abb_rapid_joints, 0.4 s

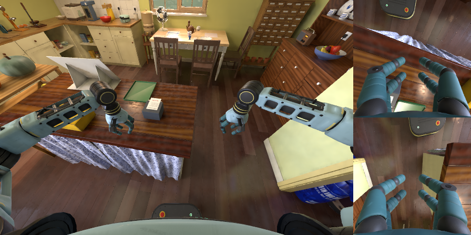R joints 84 60 -91 107 85 -85 -33, 460 -253 1067, 0 0 -100, 16 99 0, 25, tips 19 -21 131, 19 21 131, -19 21 131, -19 -21 131. L joints 65 58 -69 108 78 -93 -33, 457 256 1065, 0 0 -100, -18 98 0, 26, tips 18 21 131, 19 -21 131, -19 -21 131, -19 21 131. Torso joints 850. Base. Head 0 50. Camera 131 3 1546, 64 0 -77, 0 -100 0
T_ROB_R: MoveAbsJ [83.6,59.8,-91.2,106.8,85.0,-84.5,-33.2], vmax, fine, tool0;
T_ROB_R: g_MoveTo 25.4;
T_ROB_R: Set_thumb [18.7,-21.0,131.0];
T_ROB_R: Set_index [18.6,20.7,130.9];
T_ROB_R: Set_middle [-18.6,21.0,130.9];
T_ROB_R: Set_ring [-18.6,-20.8,131.2];
T_ROB_L: MoveAbsJ [64.8,58.4,-69.0,107.6,77.5,-93.1,-33.1], vmax, fine, tool0;
T_ROB_L: g_MoveTo 26.2;
T_ROB_L: Set_thumb [18.4,21.1,131.1];
T_ROB_L: Set_index [18.6,-21.3,130.9];
T_ROB_L: Set_middle [-18.6,-20.7,131.4];
T_ROB_L: Set_ring [-18.6,21.2,131.1];
Set_torso [850.4];
Set_base [0.0,0.0,0.0];
Set_head [0.1,50.0];

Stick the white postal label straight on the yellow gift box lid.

T_ROB_R: MoveAbsJ [83.6,59.8,-91.2,106.8,85.0,-84.5,-33.3], vmax, fine, tool0;
T_ROB_R: g_MoveTo 25.9;
T_ROB_R: Set_thumb [18.7,-21.8,131.2];
T_ROB_R: Set_middle [-18.6,21.5,131.2];
T_ROB_R: Set_ring [-18.6,-21.0,131.4];
T_ROB_L: MoveAbsJ [64.9,58.3,-69.0,107.6,77.5,-93.1,-33.1], vmax, fine, tool0;
T_ROB_L: g_MoveTo 26.3;
T_ROB_L: Set_index [18.6,-21.4,130.8];
T_ROB_L: Set_middle [-18.6,-20.8,131.3];
T_ROB_L: Set_ring [-18.6,21.3,131.1];
Set_base [-1.3,-35.9,5.4];
